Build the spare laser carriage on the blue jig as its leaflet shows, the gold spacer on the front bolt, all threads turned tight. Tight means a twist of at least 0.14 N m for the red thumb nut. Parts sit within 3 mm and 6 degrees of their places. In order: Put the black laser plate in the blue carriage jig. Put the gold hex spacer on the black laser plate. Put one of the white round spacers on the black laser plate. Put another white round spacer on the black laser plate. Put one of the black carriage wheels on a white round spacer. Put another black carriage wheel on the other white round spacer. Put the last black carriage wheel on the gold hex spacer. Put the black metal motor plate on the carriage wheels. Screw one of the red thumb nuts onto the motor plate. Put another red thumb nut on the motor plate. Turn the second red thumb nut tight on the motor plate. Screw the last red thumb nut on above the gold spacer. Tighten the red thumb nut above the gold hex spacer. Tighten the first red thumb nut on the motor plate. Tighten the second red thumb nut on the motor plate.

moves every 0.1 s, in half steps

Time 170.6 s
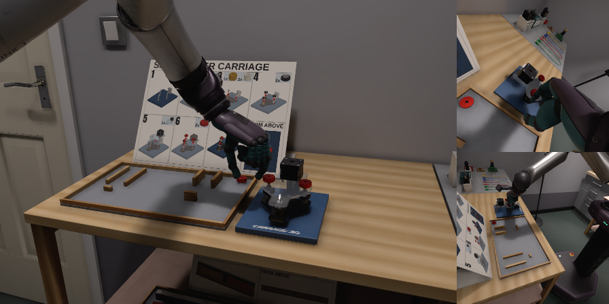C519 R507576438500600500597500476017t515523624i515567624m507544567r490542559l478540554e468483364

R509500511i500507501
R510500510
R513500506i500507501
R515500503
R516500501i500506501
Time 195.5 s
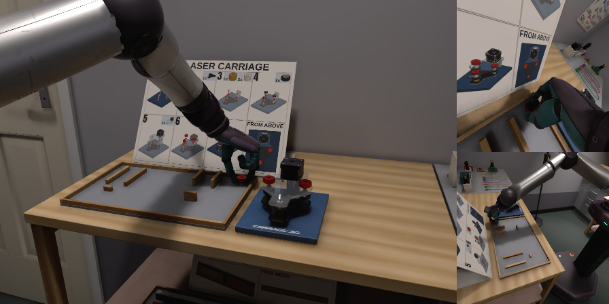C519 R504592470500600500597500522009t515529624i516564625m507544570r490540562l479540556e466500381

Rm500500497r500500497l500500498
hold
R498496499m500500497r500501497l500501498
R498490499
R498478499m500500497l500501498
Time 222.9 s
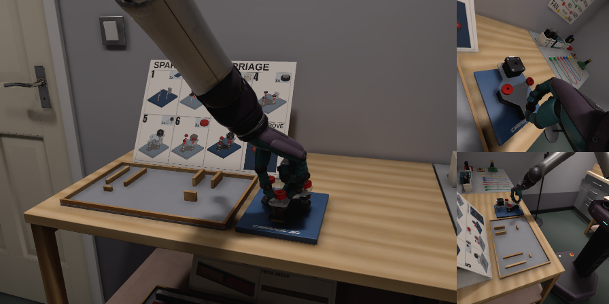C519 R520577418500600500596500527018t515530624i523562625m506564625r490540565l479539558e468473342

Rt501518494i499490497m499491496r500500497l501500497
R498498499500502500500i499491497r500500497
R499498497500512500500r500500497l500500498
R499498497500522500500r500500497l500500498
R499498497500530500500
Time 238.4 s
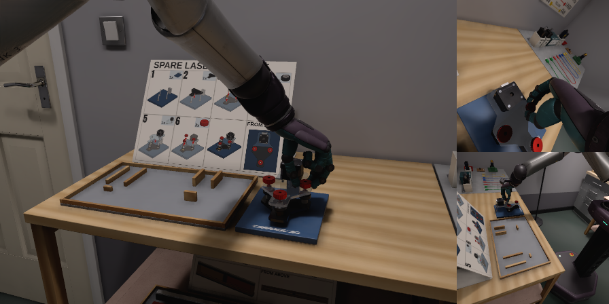C519 R534577430500600500600500509016t515530624i524560625m507563625r490541557l478541552e473484353

R499498497500536500500i498491497r500501499l500501499
R498498496500536500500t501523492i498490497m499487495
R498498496500538500500t502520493i498491497m499489495r500501499
R498498496500538500500t502523492i498490496m499487494r499501499
R498498496500538500500t503526490i498488495m499485493
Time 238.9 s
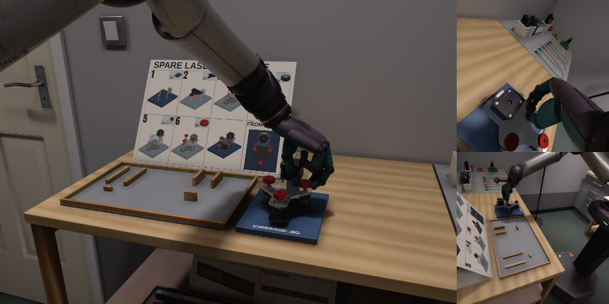C519 R534577430500600500599500487016t514530624i524560625m506563626r490542556l478542551e472485359

R499498494500536500500t504528489i498487495m499484493
R499498494498536499500t505528489m499484492
R499498494498536499500t506528489
R499498494500538500500t507528489
R499498494500538500500
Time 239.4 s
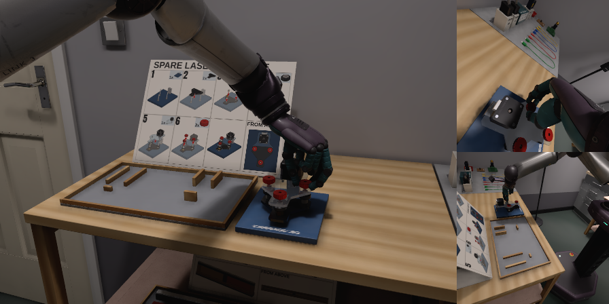C519 R534577430500600500593500463015t512531624i525559625m505563625r490543556l478542551e471488365

R499498494500532500500
hold
Rt510528489
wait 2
Rt508522492i497490496m500489495
Rt503508498i499497499m500496499
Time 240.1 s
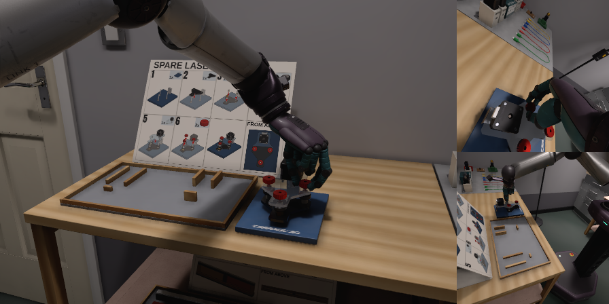C519 R534577429500600500587500450015t511530624i525559625m505562625r490543556l478542551e470491368

Rt500499500i500501500m500501500
Rt500497500i500503500m500503500
Rt500496500i500505500m500505500
R498498499t502494500i500509500m500507500r500500503l501498502
Rt503496500i499508500m501505500r500499504l501497503
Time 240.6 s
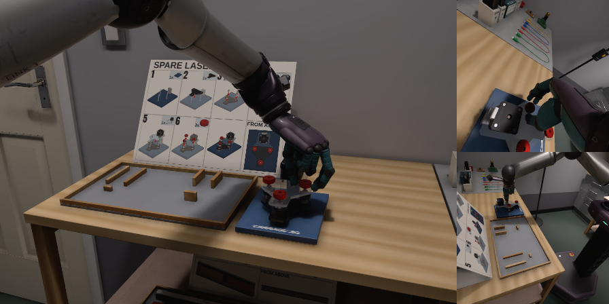C519 R534577429500600500587500450029t512524624i525567625m505569625r490542558l478540552e470491368

Rt503499500i499504500r500498507l500499504
Rl500499503
Rr500501503
Rr500500502l501500502
Rr500500502l501500502
R498498499500502500500r500499502
Rl500500502
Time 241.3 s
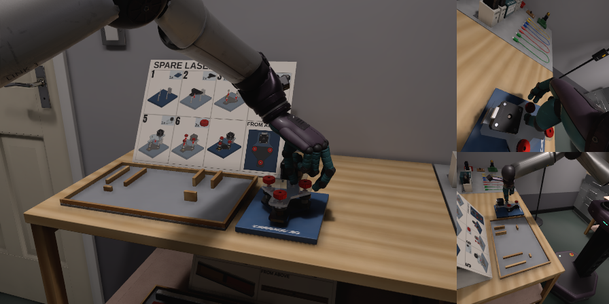C519 R534577429500600500587500450031t514524624i524570625m506570625r490541565l479539558e470491368

hold
R498498499500498500500
R498498499500484500500
R498498499500470500500
R497498498500458500500
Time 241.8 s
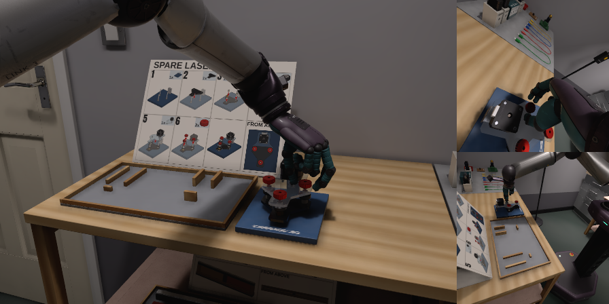C519 R534577429500600500589500455031t514524624i524570625m506570625r490540566l478539559e470490367

R497498498500452500500
R498498499500450500500
R498498499500448500500
R498498499500448500500
R498498499502448501500
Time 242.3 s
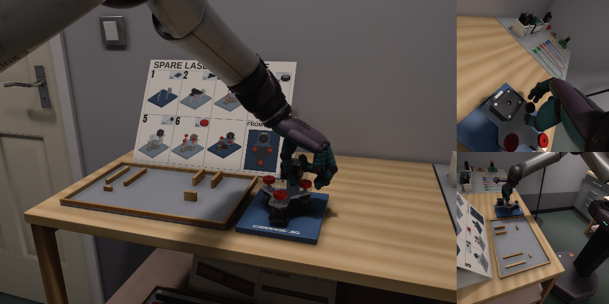C519 R534577429500600499599500488031t514524624i524570625m506570625r490540566l478539559e472485359

R497498498502452501500
R497496501503460499500
R497498498501472498500
R498498499
hold
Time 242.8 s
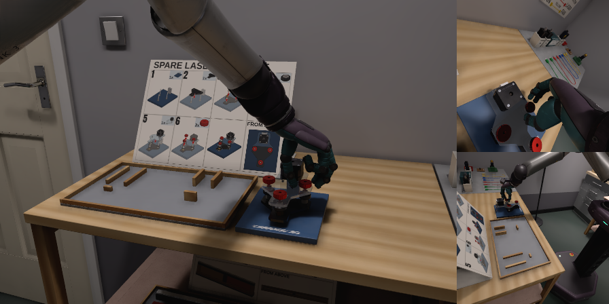C519 R534577429500600500599500513031t514524624i524570625m506570625r490540566l478539559e473483352

Rt501504500i500496500m500495500
hold
Ri500496500m500495500
Rt500503500i499496500m500495500
Rt500503500i500496500m500495500
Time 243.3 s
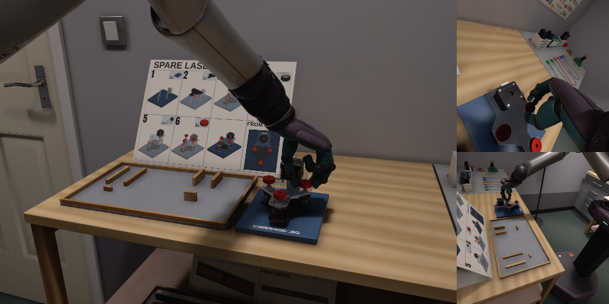C519 R534577429500600500599500514022t515527624i524564625m506564625r490540566l478539559e473483352

Rt500498500i500496500m500495500
Rt500498500i500496500m500501500
Ri500495500
Rt500507499i499498499m500496498
Rt501516497i498494498m499491497r500500497l501501498
Rt501514497
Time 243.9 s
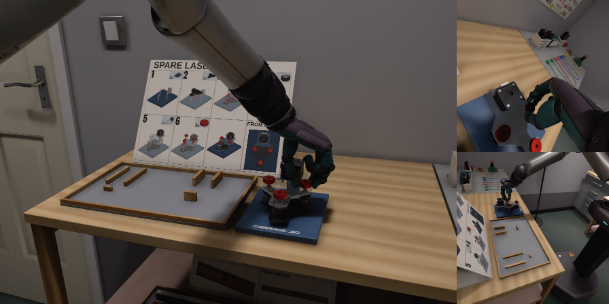C519 R534577429500600500599500514018t515529624i524561625m506562625r490540565l479539559e473483352

Rt501515496i499492497m500491497r500500497l501501497
R498498499500502500500t502518494i499491496m500490496r500500497
R498498499500512500500t502519493i499490496m500489495l500500498
R498498499500524500500t502519494i498491497r500500497l500500498
R498498499500534500500l500500498
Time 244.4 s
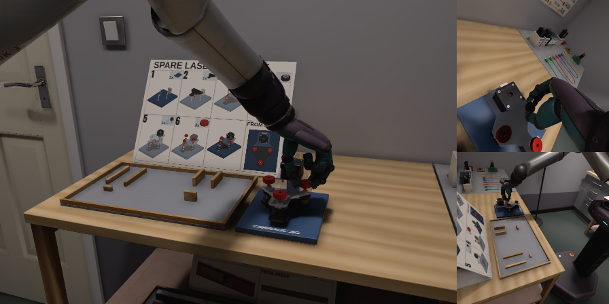C519 R534577429500600500600500509016t515529624i524560625m507561625r490540561l479540555e473484353

R498498499500538500500r500501497l500501498
R497498498500540500500t504522493i498490497m499488495l500501498
R497498498500540500500t505525491i498489496m499486494r500501498l500501498
R498498496500542500500t507527490i498488496m499484493r500501498
R498498496500542500500i498488495
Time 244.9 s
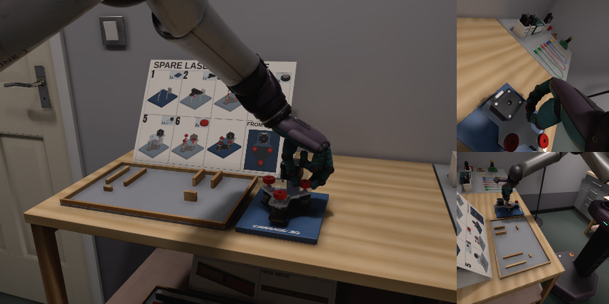C519 R534577430500600500598500483016t511530624i524559625m507562626r490542557l478541552e471485360

R498498496500542500500r500501499
R498498496500540500500t510527490i497489496r500501499
R498498496500540500500
R498498496500540500500t512528489i497490496m497483492
R498498496498530499500
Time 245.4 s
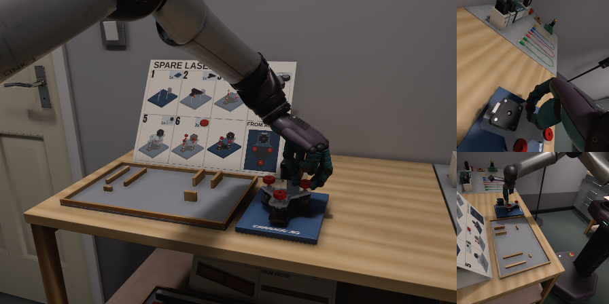C519 R534577430500600501590500457016t510530624i524558625m507562626r490543556l478542551e470489366

hold
hold
hold
R499498494499502502500t506526490
hold
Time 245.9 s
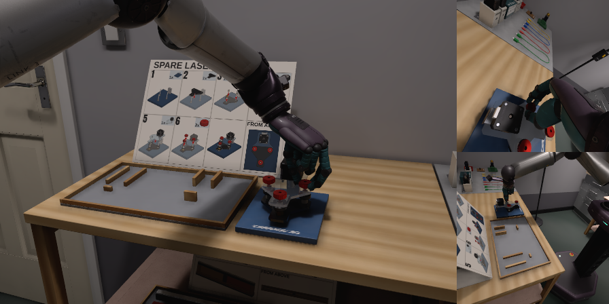C519 R534577430500600500587500450015t516531624i524559625m505562626r490543556l478542551e470491368

hold
hold
R498498499500500500500
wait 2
Rt505526490m501482491
R498498499
hold
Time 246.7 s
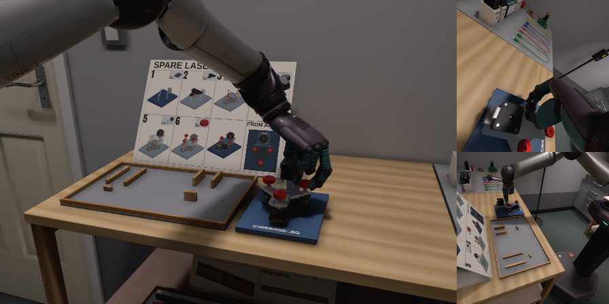C519 R534577430500600500587500450015t516530624i524558625m507563626r490543556l478542551e470491369

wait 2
Rt504525491i498491497
Rt502512496i499496498m498491496
Rt501500500i500501500m500500501
Rt500498500i500503500m500502500
Rt501496500i500504500m501504499
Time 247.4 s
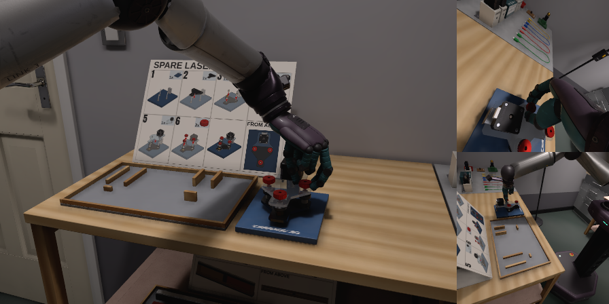C519 R534577430500600500587500450020t515528624i525561625m508566626r490543556l478542551e470491369

Rt500493500i500508500m500507499r500499502l500499501
Rt500495500i500510500m499506499r500499504l501497503
Rt500498501i499506501m498502500r500497505l501498505
Rr500499506l500499503
Rl500500502
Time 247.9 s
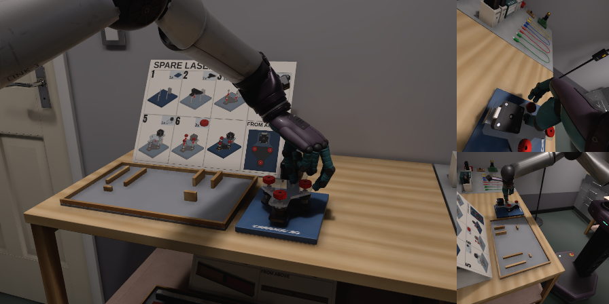C519 R534577430500600500587500450032t515523625i524570625m507571626r490540562l478539556e470491369

Rt500501500r500501503l500500502
Rr500500502
Rr500500502l501500502
hold
Rl500500502
hold
Rl500500501
hold
R499498497
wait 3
R497494498t500499500i500501500
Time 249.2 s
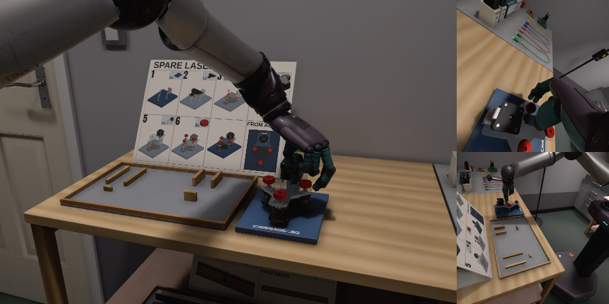C519 R534577430500600500587500450031t515524625i524570625m507570626r490541566l479539560e470491369

R496476495
R493450495
R478420500500492500500
R460402509500482500500
R431422518500468500500
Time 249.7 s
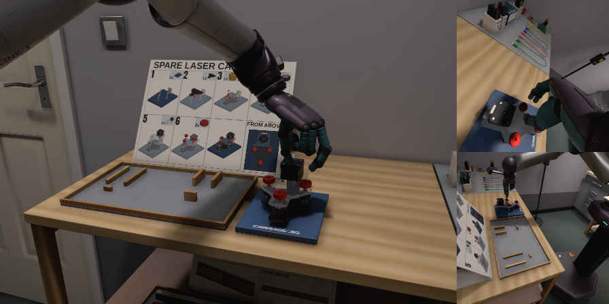C519 R531565430500600500589500455033t515523625i524571625m507570626r490541566l479539560e468485366

R415460524500460500500
R417512525500462500500
R432548521500470500500
R457558514500480500500
R477552506
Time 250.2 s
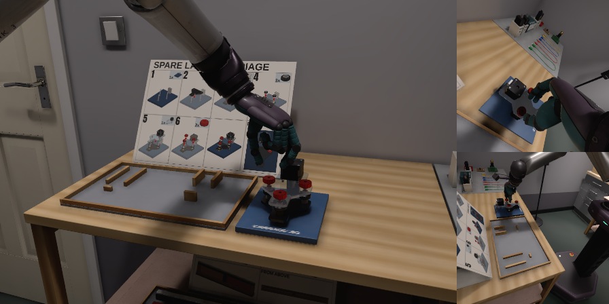C519 R517569435500600500597499475033t515523625i524571625m507570626r490541566l479539560e465478363

R490532500
hold
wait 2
R498500499
hold
R498500499
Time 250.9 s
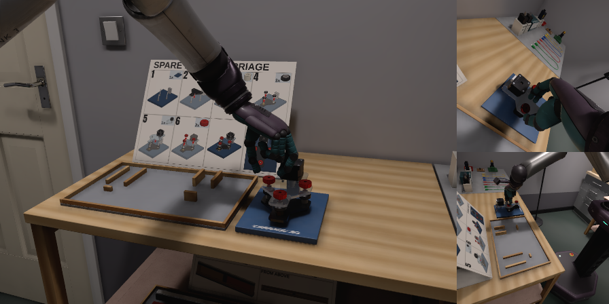C519 R517572435500600500597500476033t515523625i524571625m507570626r490541566l479539560e466479364

R499510502
R501520503
R501528503
R499526502
R498518499
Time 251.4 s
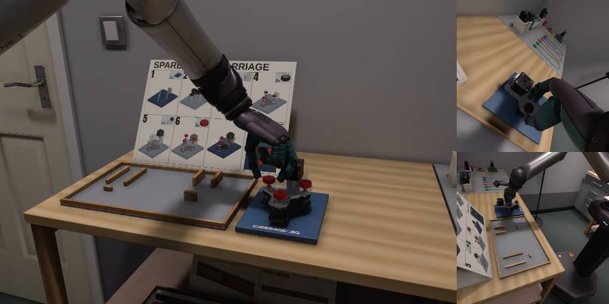C519 R517576435500600500597500476033t515523625i524571625m507570626r490541566l479539560e466481365

hold
hold
Rt500506500i500495500m500494500
hold
Rt500505500i500495500m500494500
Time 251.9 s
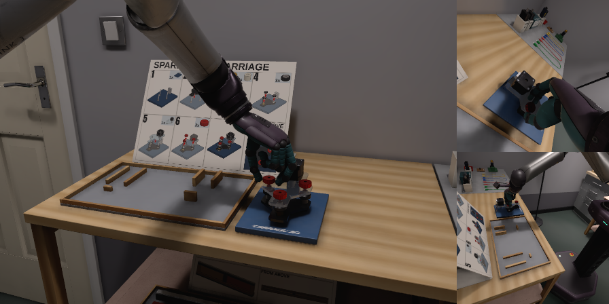C519 R517577435500600500597500476024t515527625i524567626m507566626r490541566l479539560e467482365

Rt500505500i500494500m500494500
Rt499500500m500494500
Ri500494500m500499500
Rt500504499i500499499m500497498
Rt501516496i499495498m499493497r500500499l500500499
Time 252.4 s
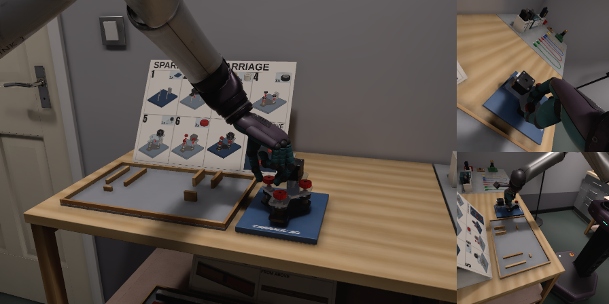C519 R517577435500600500597500476020t515527625i524561626m507563626r490541566l479539560e467482365

Rt502524492i498491496m499488495r500500497l501500497
Rt502523492i498490497
Rr500500497l501501497
Rr500500497l501500497
Rl500500498
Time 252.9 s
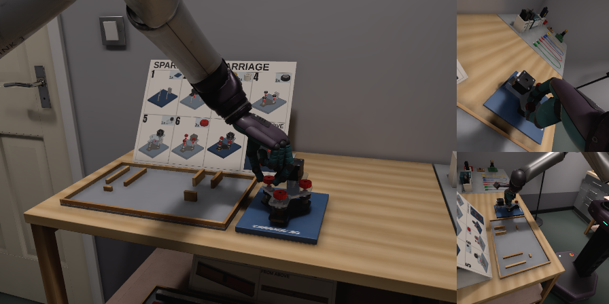C519 R517577435500600500597500476016t516530624i523561625m506562626r491540561l479539555e467482365

R498498499502510501500t501521493r500500497l500500498
R498498499502522501500
R499498497500532500500r499501497l500501498
R499498497500534500500
R499498497500536500500
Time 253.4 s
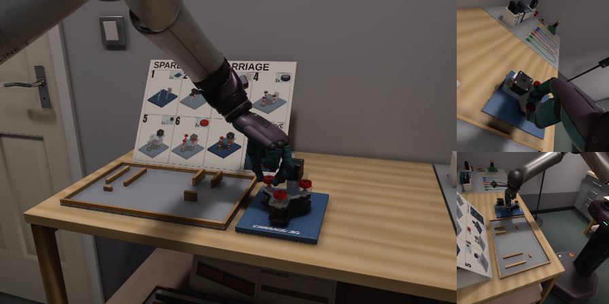C519 R517577435500600500592500461016t513530624i523561625m506562626r490541558l479540552e466483368

R499498497500536500500t504524491i498489496m499486494r500501498l500501499
R499498497500538500500t506527490i498488495m499485493
R498498496500538500500t507530488i498487495m499484492r500501499l500501499
R498498496500538500500r500501499
R498498496500536500500
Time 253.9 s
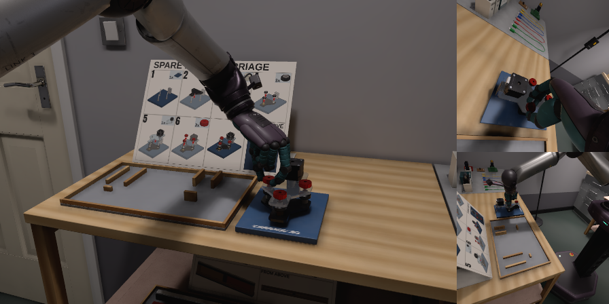C519 R517577435500600500579500439015t512531624i524560625m505562625r490542556l478542551e466488374

R498498496500536500500t508530488
R498498496500536500500
R499498494499538502500
R499498494499538502500
R501498496500538500500t511530488i497487495m501485493
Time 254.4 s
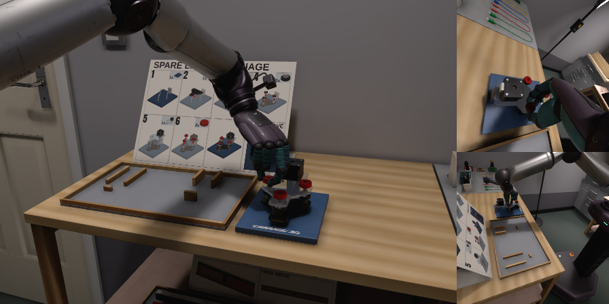C519 R517577435500600500564500423014t510531624i525560625m504561625r490543556l478542551e465493378

R501498496500536500500
R499498497500526500500
R499498497t513530488i496486495
hold
Rt515530487i496486494
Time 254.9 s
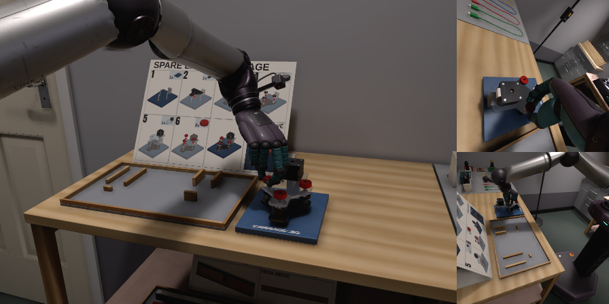C519 R517577435500600500551500414015t510531624i525560625m506561625r490543556l478542551e465497381

hold
hold
Rt508516495i498492497m500493497
Rt499500500i500499500m500501500
Rt499498500i500501500m500503500
Rt500496500i500504500m500505500
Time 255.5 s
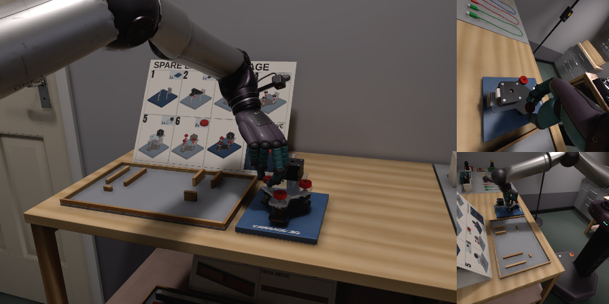C519 R517577435500600500551500414018t509528624i525561625m506562625r490543556l478542551e465497382

Rt502493500i500509500m500509500r500499502l500499501
Rt505494500i499508500m500507500r500498506l501497503
Rt504497500i499504500m500503500r500499505l501498505
Rt503501500i499501500r500499503
Rr500500502l500500502
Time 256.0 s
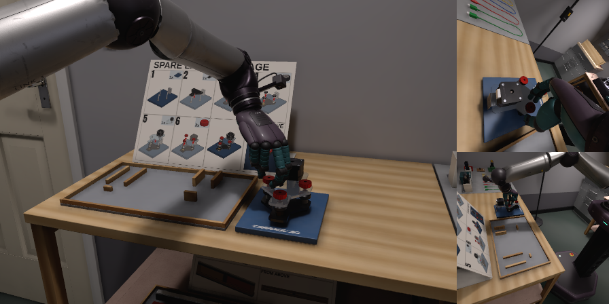C519 R517577435500600500551500414032t514522624i524570625m506570625r490541561l479539555e465497382

Rr500500502l500500502
Rr500500502
Rr500500502l500500502
Rr500500502
Rr500500502l501500502
hold
R498498499500492500500
R498498499500480500500
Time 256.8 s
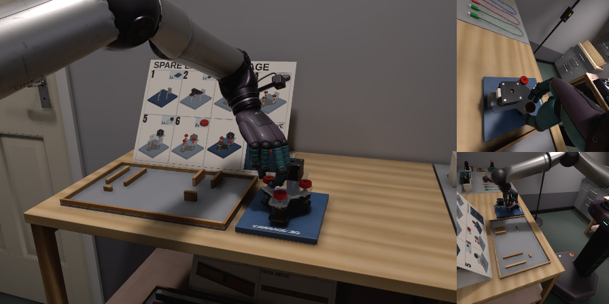C519 R517577435500600500552500415031t515524624i524570625m506570625r490541566l479539559e465497382

R498498499500464500500
R498498496500456500500
R497498498500450500500
R498498499501448498500
R498498499501448498500
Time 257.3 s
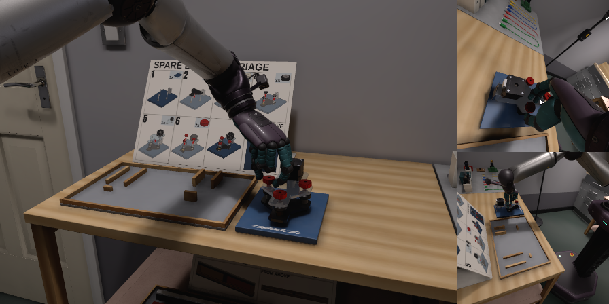C519 R517577435500600500576500435031t515524624i524570625m506570625r490541566l479539559e465490376

R498498499500448500500
R498498499500450500500
R498498499500454500500
R498498499500466500500
hold
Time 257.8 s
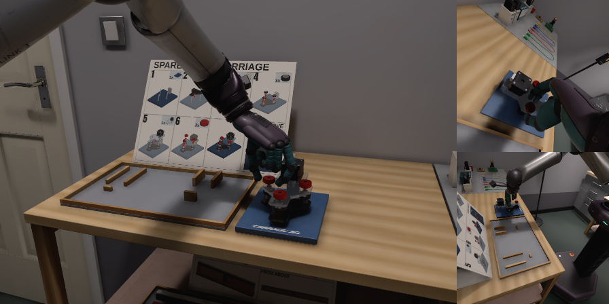C519 R517577435500600500592500461031t515524624i524570625m506570625r490541566l479539559e466484369

hold
R498498499
Rt500504500i500496500m500496500
hold
Rt500504500i500496500m500495500
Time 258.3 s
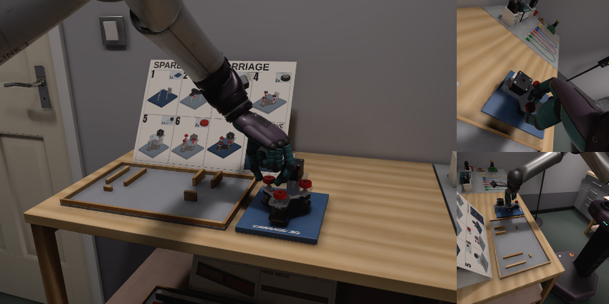C519 R517577435500600500593500463024t515527624i524566625m506566625r490541566l479539559e466484368

Rt500504500i500496500m500495500
Ri500496500m500495500
Rt500499500i500495500m501500500
Ri500495500m500501500
Rt501507498i499498499m500496498
Rt502519495i498494498m499491497r500500498l500500498
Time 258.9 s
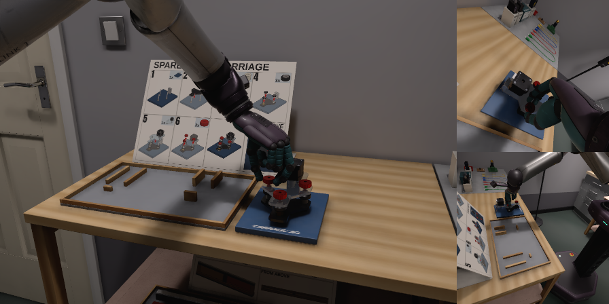C519 R517577435500600500593500463021t515527624i524562626m506564625r490541566l479539559e466484368

Rt502519495r500500497
Rt502519494i499492497m499491496l501500497
Rt501520494i499490497m500490496r500500497
R499498497500506500500m500489496r500500497l501501497
R499498497500516500500t501520493i498490497r500500497
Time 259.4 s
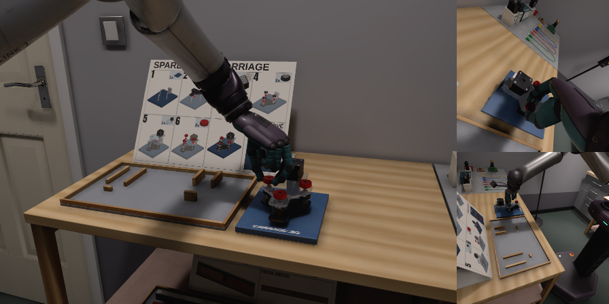C519 R517577435500600500593500462017t515530624i524561625m506562625r490541561l480539556e466484369

R499498497500528500500r500500497l500500498
R499498497500536500500t501521493l500500498
R499498497500540500500i498490496r500501497l500500498
R499498497500540500500t503522492m500489495l500501498
R498498496500540500500t504523492m500488495
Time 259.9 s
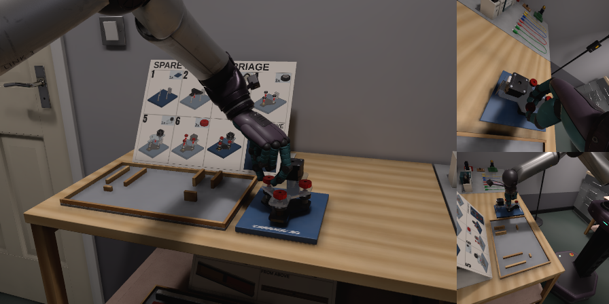C519 R517577435500600500582500442016t512530624i524560625m506562625r491541557l479540552e466488373

R498498496500540500500t506525491i498490496m499487494r499501499l500501499
R498498496500540500500t507527490i498489496m499486494
R498498496500540500500t508529489i498488496m499485493r499501499l500501499
R498498496500542500500t509529489r500501499
R498498496500542500500t511529489
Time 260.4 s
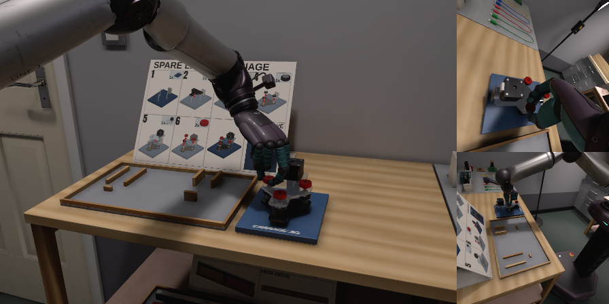C519 R517577435500600500563500423015t509531624i524559625m507562625r490542556l478542551e465493379

R498498496500534500500
R498498496500522500500
Rt514529489
hold
Rt515530488m498484493
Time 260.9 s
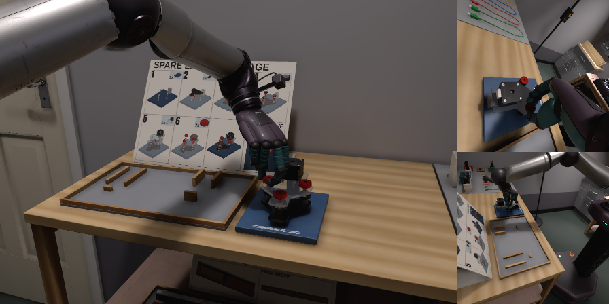C519 R517577435500600500551500414015t509530624i524559625m507562625r490543556l478542550e465497381

hold
Rt516530488
Rt508515496i498494498m500493497
Rt499500500i500499500m501501500
Rt499498500i500501500m501504501
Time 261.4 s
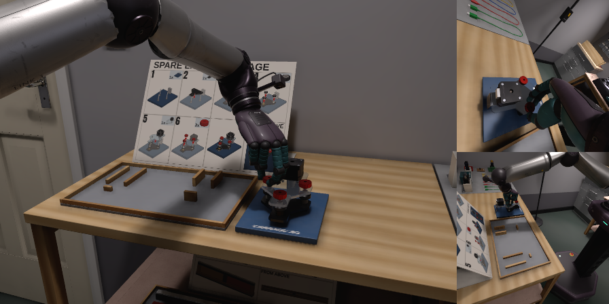C519 R517577435500600500551500414018t509529624i525561625m506562625r490543556l478542550e465497381

Rt499496499i500503499m501505500
Rt502494500i500508500m500508500r500499502l500499501
Rt505494500i499508500r500498506l500498505
Rt505497501m500503500r500499504l500499504
Rt503500500r500499503l501498504
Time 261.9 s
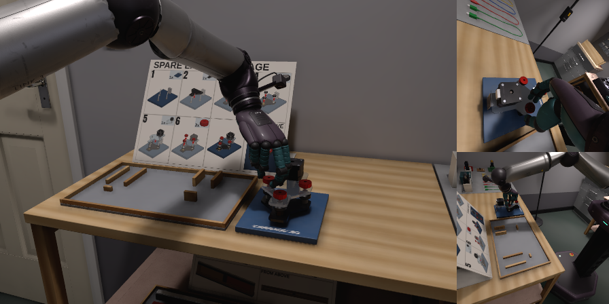C519 R517577435500600500551500414033t513522624i524570625m506570625r490541560l478540555e465497381

Rt502501500r500499505l501499504
Rt501501500l501499504
Rr500501503
Rr500500502
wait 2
R498476499
